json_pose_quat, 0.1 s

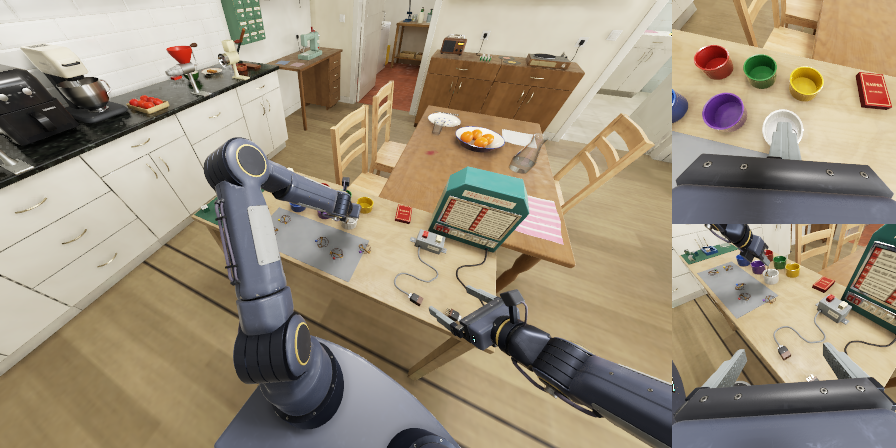R 393 -64 969, 43 68 -59, 86 -50 6, 110. L 581 363 890, 62 19 -76, 30 -95 0, 0. Camera 37 45 1516, 55 38 -74, 57 -82 0
{"right": {"position": [0.393, -0.064, 0.969], "rotation": [0.202, -0.766, -0.458, -0.402], "gripper": 0.110}, "left": {"position": [0.581, 0.363, 0.890], "rotation": [0.053, -0.927, -0.141, -0.343], "gripper": 0.000}}

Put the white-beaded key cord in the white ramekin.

{"right": {"rotation": [0.202, -0.766, -0.458, -0.403]}, "left": {"position": [0.591, 0.363, 0.877]}}
